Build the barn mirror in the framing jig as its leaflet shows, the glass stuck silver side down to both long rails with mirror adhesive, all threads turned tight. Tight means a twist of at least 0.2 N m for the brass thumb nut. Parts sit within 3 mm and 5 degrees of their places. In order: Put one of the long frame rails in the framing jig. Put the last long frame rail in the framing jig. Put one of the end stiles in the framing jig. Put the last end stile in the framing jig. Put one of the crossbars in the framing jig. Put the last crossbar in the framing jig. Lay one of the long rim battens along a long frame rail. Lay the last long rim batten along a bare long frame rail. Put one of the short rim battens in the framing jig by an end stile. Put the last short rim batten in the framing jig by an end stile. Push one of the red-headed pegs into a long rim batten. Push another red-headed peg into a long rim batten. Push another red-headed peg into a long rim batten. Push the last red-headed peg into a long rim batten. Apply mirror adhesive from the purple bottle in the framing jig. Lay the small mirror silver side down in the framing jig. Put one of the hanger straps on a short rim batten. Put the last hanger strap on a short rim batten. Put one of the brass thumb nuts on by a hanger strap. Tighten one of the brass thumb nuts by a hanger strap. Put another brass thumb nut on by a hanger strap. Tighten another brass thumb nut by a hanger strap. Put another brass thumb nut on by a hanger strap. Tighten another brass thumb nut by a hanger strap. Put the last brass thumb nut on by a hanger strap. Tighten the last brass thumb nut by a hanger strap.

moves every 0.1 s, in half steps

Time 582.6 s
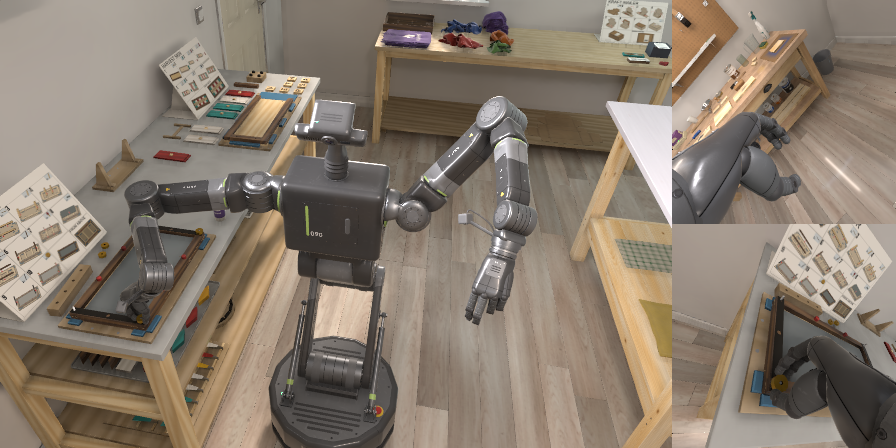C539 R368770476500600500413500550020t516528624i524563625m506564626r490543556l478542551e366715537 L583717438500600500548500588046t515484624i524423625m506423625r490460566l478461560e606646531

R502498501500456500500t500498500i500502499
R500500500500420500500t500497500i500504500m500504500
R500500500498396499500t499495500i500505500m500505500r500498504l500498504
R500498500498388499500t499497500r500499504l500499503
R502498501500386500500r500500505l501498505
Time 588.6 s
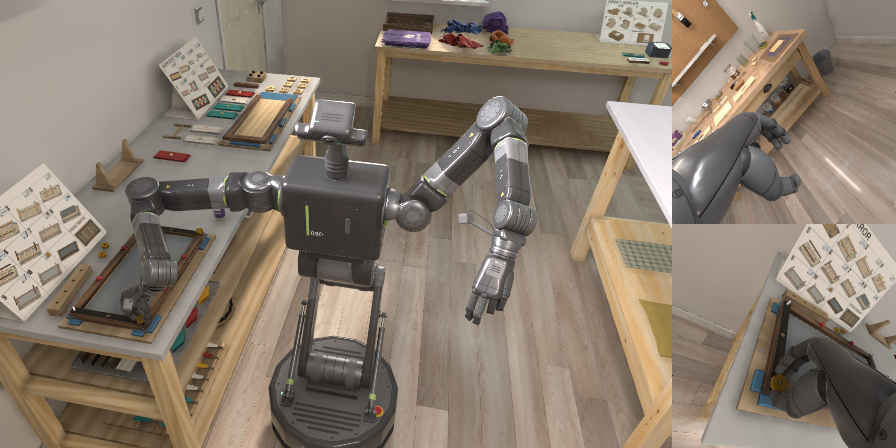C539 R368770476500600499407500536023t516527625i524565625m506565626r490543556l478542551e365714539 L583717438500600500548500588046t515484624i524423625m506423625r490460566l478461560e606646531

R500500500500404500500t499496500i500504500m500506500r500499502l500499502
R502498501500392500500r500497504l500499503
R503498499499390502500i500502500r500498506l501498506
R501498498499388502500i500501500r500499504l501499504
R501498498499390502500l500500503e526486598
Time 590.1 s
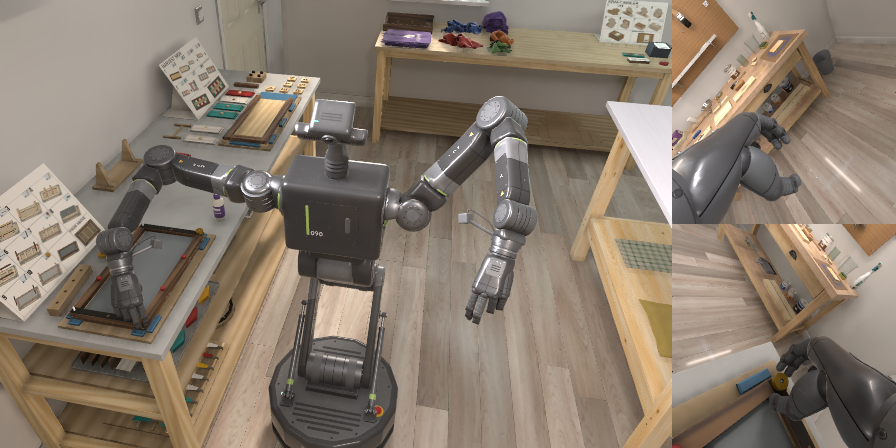C539 R368770477499600499546499411032t515523625i524570625m506570626r490540566l479539560e370706572 L583717438500600500548500588046t515484624i524423625m506423625r490460566l478461560e606646531

R502498496499404502500
R502500496499398502500
R502498496500406500500
R502498496502442501500
R501498498502480501500
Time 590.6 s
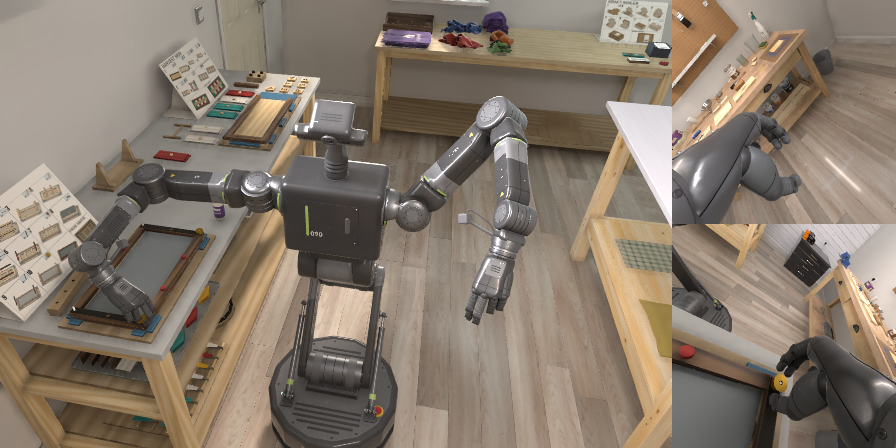C539 R368770476500600498592499461032t515523625i524570625m506570626r490540566l479539560e366712555 L583717438500600500548500588046t515484624i524423625m506423625r490460566l478461560e606646531

hold
R502500501
Rt500505500i500497500m500495500
R501500498504502502500t500506500i500496500m500494500
R502500496504506502500i500496501m500494500
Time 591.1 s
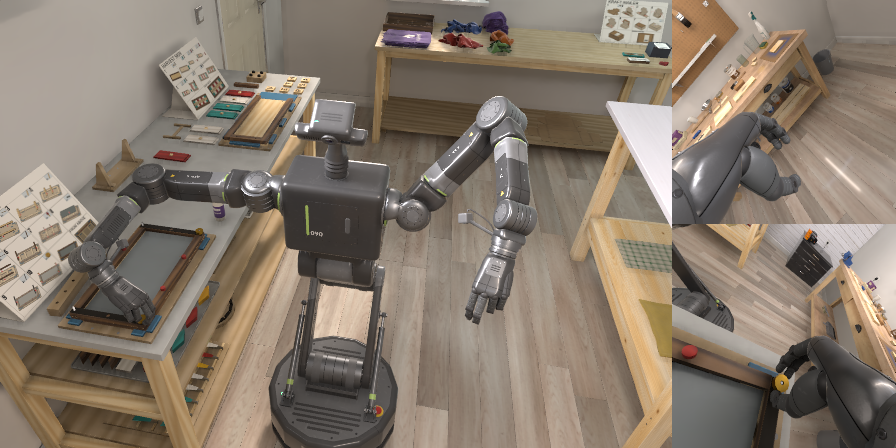C539 R368770477500600499592500462025t515527625i524568625m506566626r490540566l479539560e366712555 L583717438500600500548500588046t515484624i524423625m506423625r490460566l478461560e606646531

R502500496502514501500t500504500i500496500m500499499
R501500498502530501500t500502499i500499500m500498499
R501500498502564501500t501512496i499496498m500494497r500500498l500500498
R501498498500592500500t502514495i499495498m500492497r500500497
R502498501498598499500t503516495i499494498m500492497r500500497l501500497
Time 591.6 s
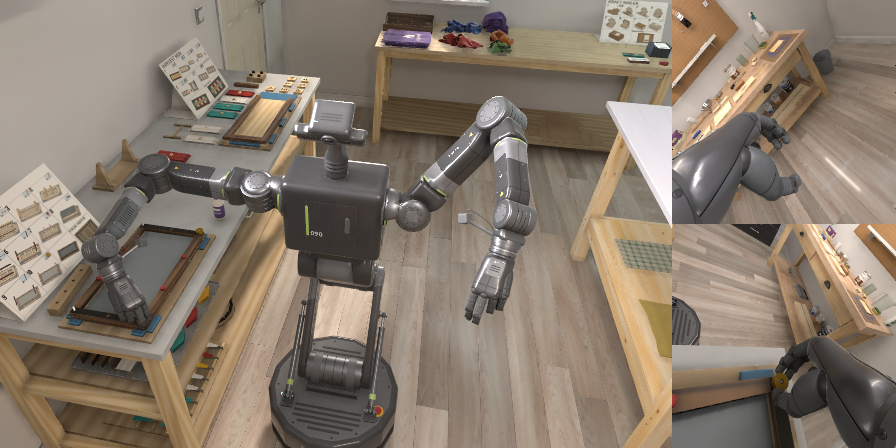C539 R367770476499600501561501420018t514531623i523564625m506563625r490540564l479539558e368709564 L583717438500600500548500588046t515484624i524423625m506423625r490460566l478461560e606646531

R503498499498596499500t503520493i499491497m500490496r500500497
R503498499500586500500t504523492i499489497m499487495r500500497l501501497
R503496499500576500500t504526490i498487496m499486494r500500497
R503498499500570500500t505528488i498486495m499485493r500500497l500500498
R503498497500568500500t505528488i498485495m500485493r500500497l500500498e506488511
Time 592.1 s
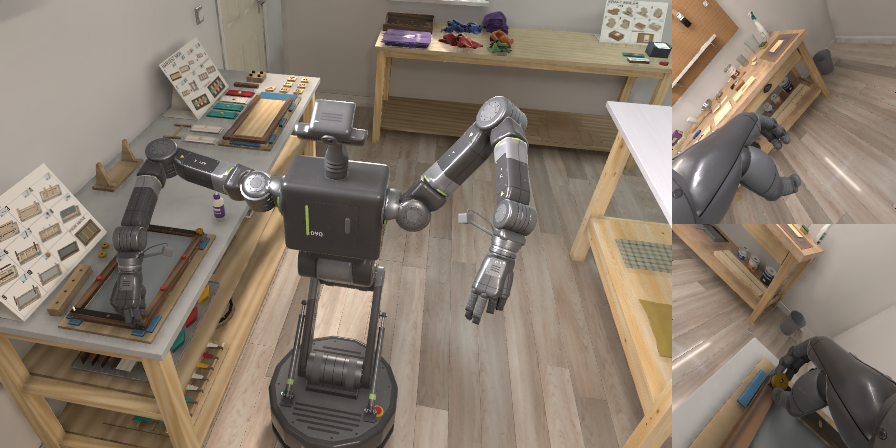C539 R368770477501600501493501400016t514532623i524564625m505563625r491540559l479539554e371702575 L583717438500600500548500588046t515484624i524423625m506423625r490460566l478461560e606646531

R503498497499568502500t504526489i498486495m500486494l500500498
R503498497499568502500t504525490i498487495m500487494r499501498l500501498e497518497
R503498497500576500500t504521492i498489496m500488495
R502498496500590500500t504519494i498490497m500489496r500501499l500501499
R502496496502602501500t503517494i498491497m499490496r500502499l500501499
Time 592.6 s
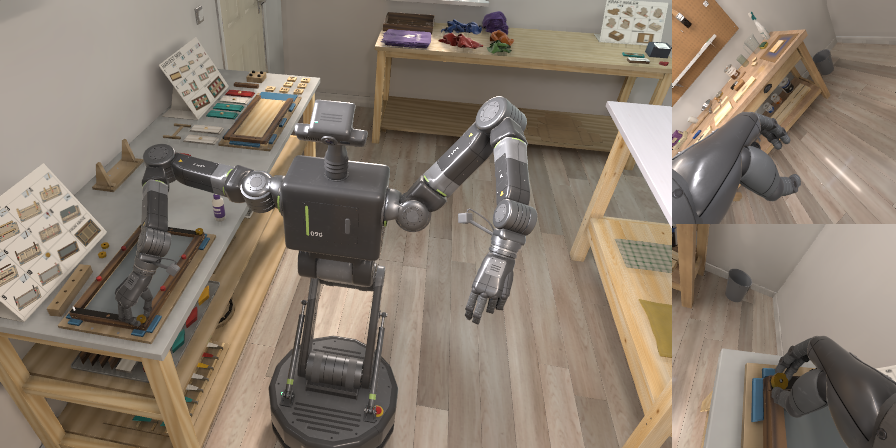C539 R368770477501600500429501429017t515532624i524564625m507563625r490541557l479541551e370705572 L583717438500600500548500588046t515484624i524423625m506423625r490460566l478461560e606646531

R502496496502608501500t503517494
R500498496502610501500t502516495
R499498497501610503500t502518494i498490497
R499496497501602503500t502521493m500490496e490530401
R499496497504578502500i499490497
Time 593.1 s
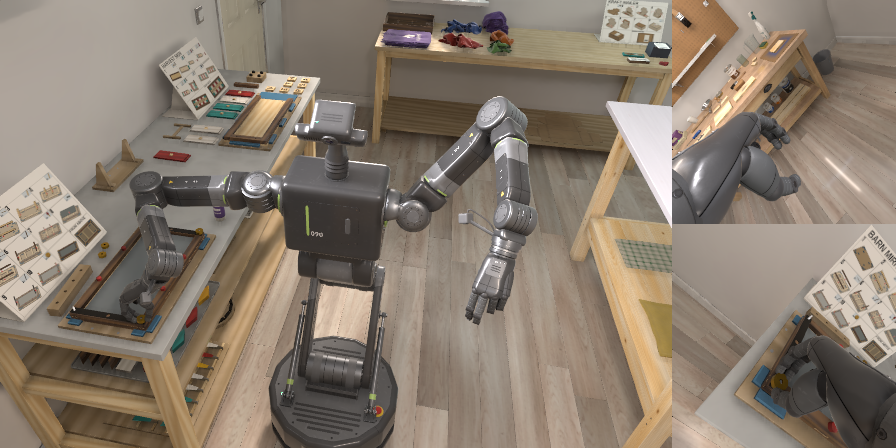C539 R368770476501600499401501516017t515531624i523564625m505562625r490542556l478541551e365715548 L583717438500600500548500588046t515484624i524423625m506423625r490460566l478461560e606646531

R498496499504558502500t502523492i499488497m500489496
R500496500502548501500
R500498500500548500500t503521493i498491497m500490496e501496463
R498498499502534501500t503519494m500491496r500501499e501486474
R498496499502516501500t502510497i499496499m500495498l500501500
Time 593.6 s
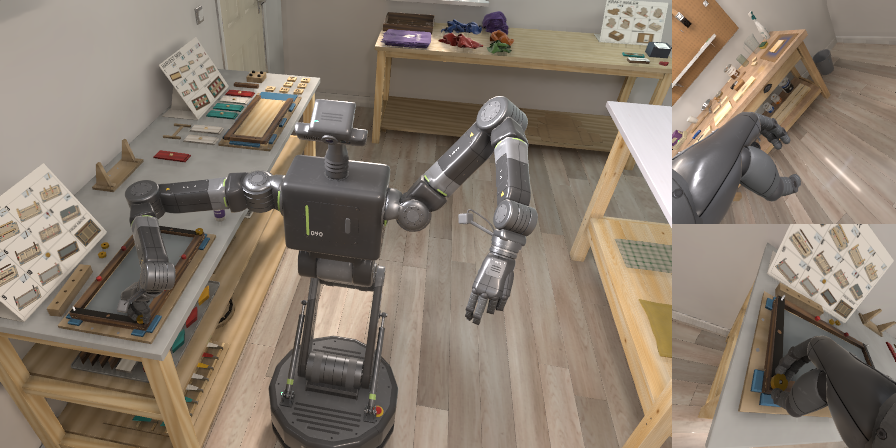C539 R368770476500600499414501550017t515531624i523563625m506561625r490543556l478541551e366715537 L583717438500600500548500588046t515484624i524423625m506423625r490460566l478461560e606646531

Rt502512497
Ri500495499
hold
R500498500500498500500t500506498i500498499m500498499
R500498500500496500500t500500499i499500500m500501500
R500498500500492500500t500499500i499501500m500501500
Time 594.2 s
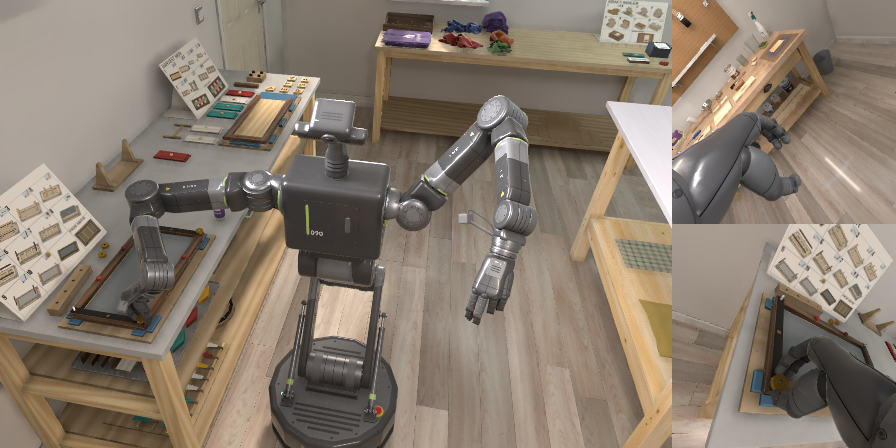C539 R368770476500600499414501550020t515528624i523564625m506562625r490543556l478542551e366715537 L583717438500600500548500588046t515484624i524423625m506423625r490460566l478461560e606646530

R500498500500486500500t500499500i500502500m500502500
R500498500500458500500t500498500i500503500m500502500
R501500498500420500500t500497500i500504500m500504500
R500500500500396500500t500496500i500504500m500506500r500498504l500499501
R502498501500390500500l501497504
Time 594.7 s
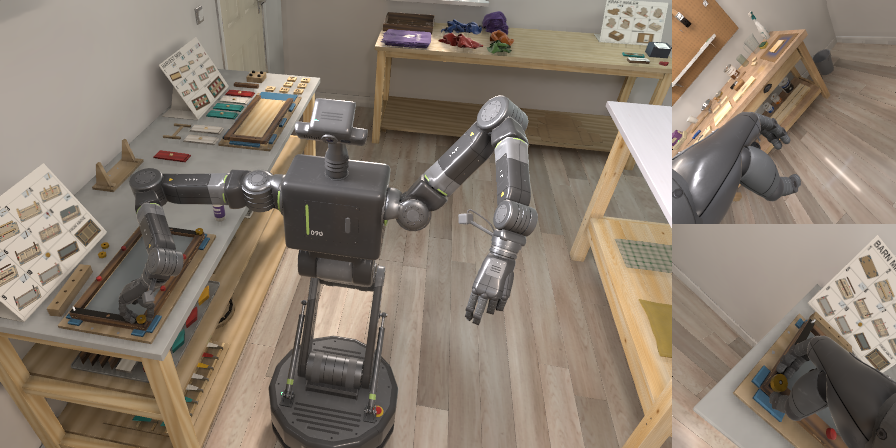C539 R368770476501600500400501492029t515524624i523569625m506568625r490542558l478542552e365713549 L583717438500600500548500588046t515484624i524423625m506423625r490460566l478461560e606646530

R502498501500390500500r500498507l501498506e513482610
R501498498497388501500r500500504l500499503
R502498496497392501500r500500502l500500502e526486598
R501496498498398499500r500500502l500500502
R501500498499408497500e519470546
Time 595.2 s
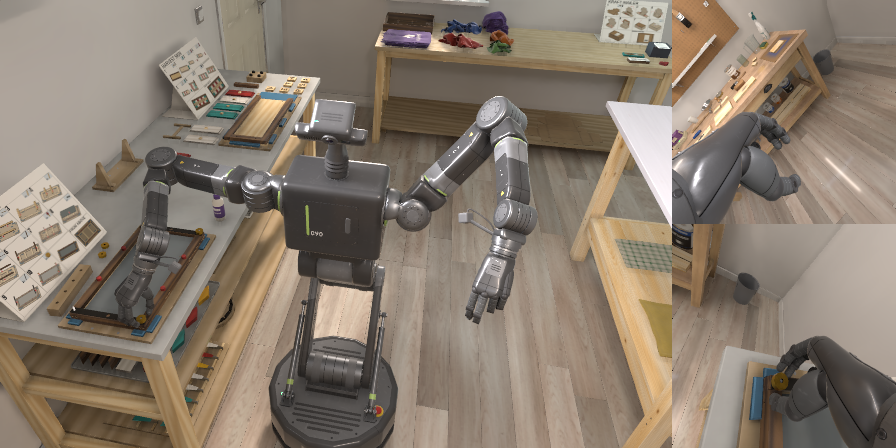C539 R368770477500600501450501414031t515523624i523570625m506570625r490541564l478540557e370708573 L583717438500600500548500588046t515484624i524423625m506423625r490460566l478461560e606646531

R499500497498418499500r500500502l500500502e511460523
R500498496498428499500r500500502
R498496495498432499500
R499498497498432499500r500499501l501500501
R499498497498430499500
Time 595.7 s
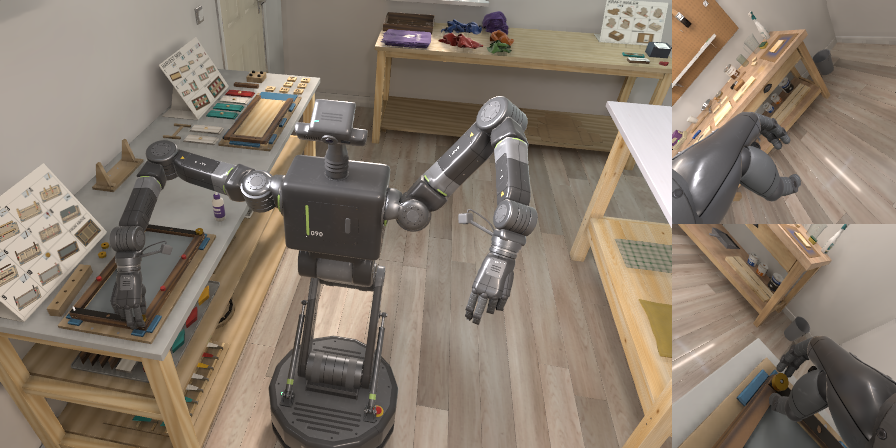C539 R368770477500600500513500401031t515523624i523570625m506570625r490540566l479540559e371704575 L583717438500600500548500588046t515484624i524423625m506423625r490460566l478461560e606646530

R501498498498428499500
R502498496498418499500
R502500496500406500500
R502500496499396502500
R502498496499394502500
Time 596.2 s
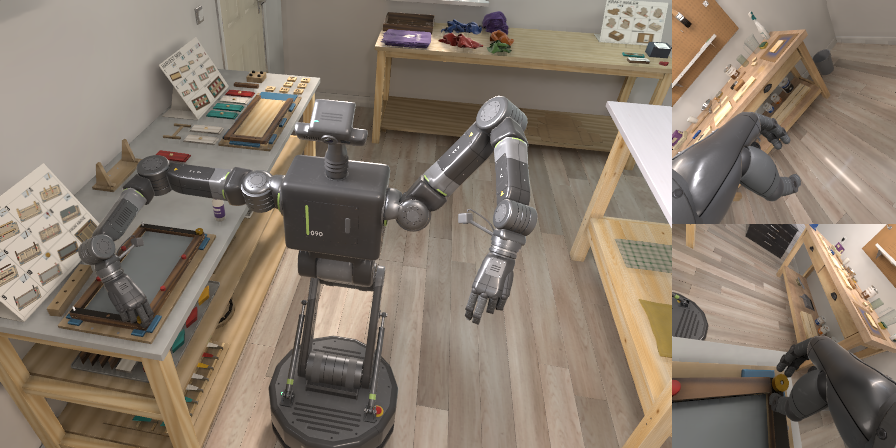C539 R368770477500600499581499441031t515523624i523570625m506570625r490540566l479540559e367709563 L583717438500600500548500588046t515484624i524423625m506423625r490460566l478461560e606646531

R501498498500426500500
R501498498501466498500
hold
R502500501502500501500
Rt500501500i501499500m501498500
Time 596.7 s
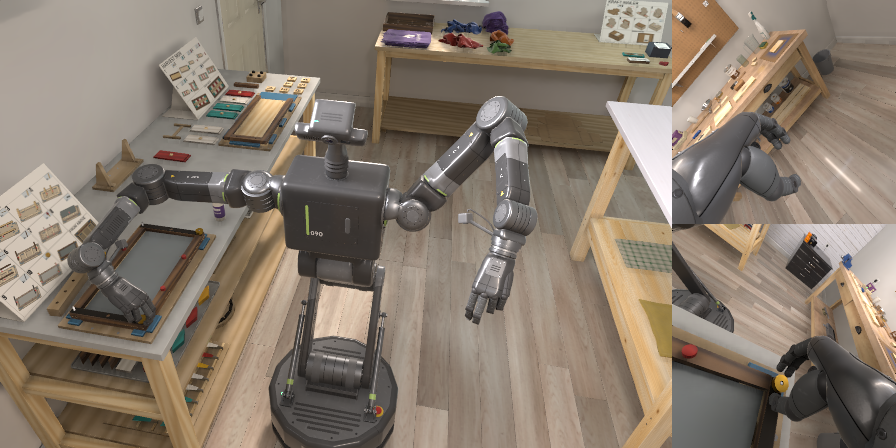C539 R368770477501600499593499463031t515523624i523570625m506570625r490540566l479540559e366712554 L583717438500600500548500588046t515484624i524423625m506423625r490460566l478461560e606646531

R501500498501502503500t500505500i500496500m501495500
R500500496503506503500i500496500m500495500
R500498496503512503500t500504500i500496500m500495500
R501498498502520501500t500504500i500496500m500499500
R500498500500550500500t500503499i500499500m500498499
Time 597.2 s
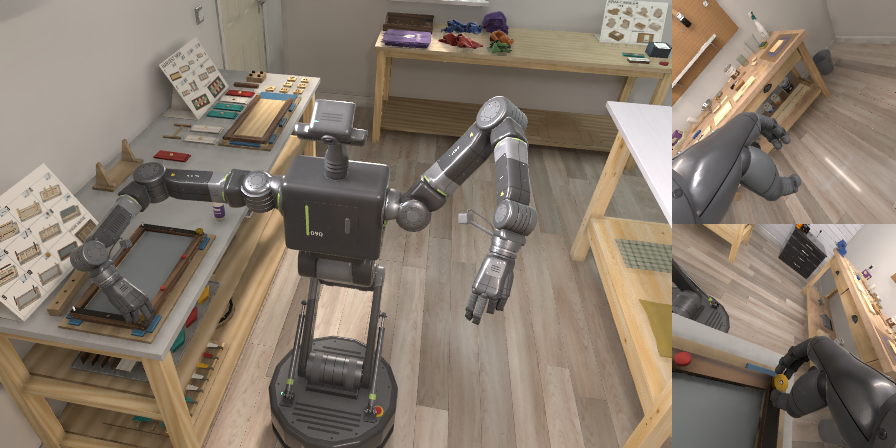C539 R368770476499600501587501451021t515529624i524564625m507565626r490540566l479540559e366711556 L583717438500600500548500588046t515484624i524423625m506423625r490460566l478461560e606646531

R501500498500584500500t501512496i499495498m499494497r500501498l500500498
R503498499500598500500t503519494i499492497m499490496r500500497
R503498499500596500500t504523491i498489496m499488495r500500497l500500497e520478571
R503498499500590500500t504526490i498487496m500487495r500500497
R503498499500582500500t505528489i498485495m500486494r500500497l501501498
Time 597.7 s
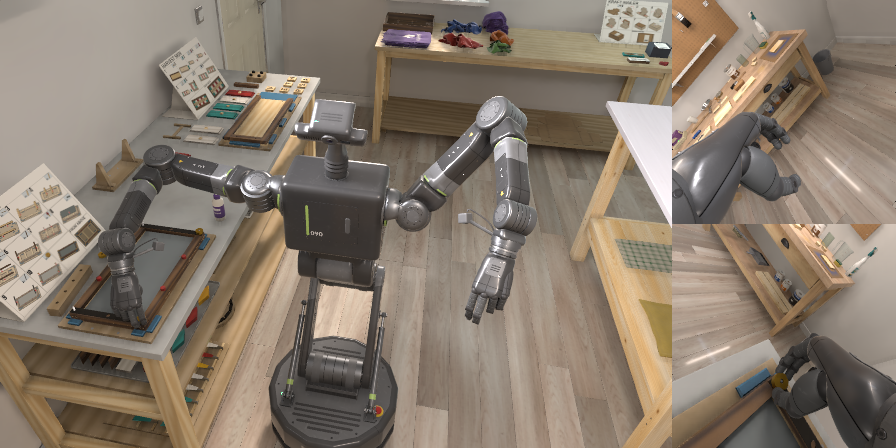C539 R367770477500600502522502403016t514532623i523564625m506563625r490540562l479540556e370706572 L583717438500600500548500588046t515484624i524423625m506423625r490460566l478461560e606646531

R503498499500574500500t505529488i498484495r500500497l501501498
R503498497500570500500t504527489i498485495r500500497l500501498
R503498497500570500500t504524490i498486495m499488494l500500498
R503498497499572502500t504521492i498488496m500489496r500501497l500500498e498510499
R503498497499576502500t504518494i498490497m500491497l500500498
